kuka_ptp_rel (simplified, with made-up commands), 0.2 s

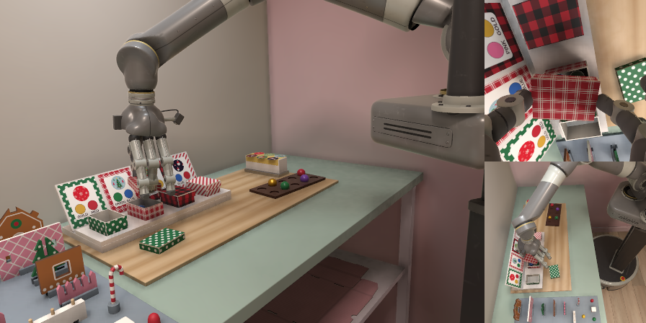R joints -37 59 37 73 -55 64 -131, 428 596 126, 4 8 -100, -97 -22 -6, 76, tips 0 -52 176, 30 97 175, 0 48 178, -30 101 174. Torso joints 794. Base. Camera -497 637 371, 93 -29 -24, -31 -95 -5

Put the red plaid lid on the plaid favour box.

PTP_REL {A1 0.99, A2 2.59, A3 1.74, A4 -0.90, A5 -1.11, A6 -0.43, A7 -11.87}
GRIP(61.3)
